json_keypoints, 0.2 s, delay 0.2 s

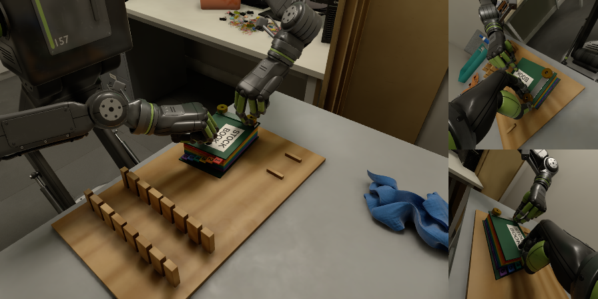R 461 36 861, 22 38 -90, 44 78 44, 0, tips 21 44 80, 17 51 125, 6 44 74, -10 40 67, -23 39 60. L 490 158 874, 0 0 -100, 25 97 0, 16, tips 21 -28 124, 25 -61 126, 7 -57 125, -10 -43 56, -22 -42 51. Base. Camera 870 -370 1314, -51 58 -64, 75 66 -1
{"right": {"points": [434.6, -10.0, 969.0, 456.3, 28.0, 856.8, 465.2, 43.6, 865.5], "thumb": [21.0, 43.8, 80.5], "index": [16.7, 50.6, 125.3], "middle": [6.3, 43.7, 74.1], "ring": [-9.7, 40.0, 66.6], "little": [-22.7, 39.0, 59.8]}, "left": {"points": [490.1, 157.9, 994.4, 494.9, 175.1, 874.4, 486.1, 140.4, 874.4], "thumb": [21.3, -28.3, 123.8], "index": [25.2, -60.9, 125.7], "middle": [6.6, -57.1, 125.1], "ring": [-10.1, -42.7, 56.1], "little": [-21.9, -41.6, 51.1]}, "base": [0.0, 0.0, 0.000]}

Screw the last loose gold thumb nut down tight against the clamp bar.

{"right": {"points": [436.0, -10.7, 961.9, 457.1, 25.6, 849.0, 466.1, 41.3, 857.5], "thumb": [21.0, 43.9, 80.5], "index": [16.2, 51.6, 124.9], "middle": [6.2, 43.5, 74.9], "ring": [-9.9, 39.8, 66.9], "little": [-22.6, 39.0, 59.7]}, "left": {"points": [490.2, 159.3, 995.1, 491.5, 187.6, 875.0, 488.6, 130.6, 875.2], "thumb": [18.5, -15.0, 123.8], "index": [24.7, -76.2, 124.9], "middle": [6.7, -75.0, 124.4], "ring": [-10.1, -41.7, 58.1], "little": [-21.2, -40.7, 51.9]}, "base": [0.0, -0.1, 0.000]}
